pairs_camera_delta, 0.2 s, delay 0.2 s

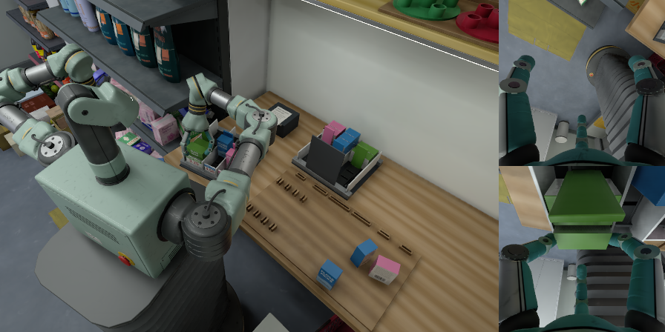R -208 -61 1153, -18 84 51, 51 53 -68, 72, tips 0 -48 147, 43 26 147, -28 16 145. L -509 -152 1091, 0 66 75, 97 -17 15, 142, tips 0 82 147, 71 -41 147, -71 -41 147. Base. Camera 929, 1 -66 -75

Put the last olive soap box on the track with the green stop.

R: position x=+1 y=+8 z=+8 rotation rx=-0.1 ry=+0.1 rz=-0.1 grip=-15 thumb thumb_x=+0 thumb_y=+11 thumb_z=-1 index index_x=-11 index_y=-14 index_z=-2 middle middle_x=+0 middle_y=+0 middle_z=+0 | L: position x=+0 y=+0 z=+0 rotation rx=+0.0 ry=-0.1 rz=+0.1 thumb thumb_x=+0 thumb_y=+0 thumb_z=+0 | base forward=+0 left=+0 turn_left=+0.0
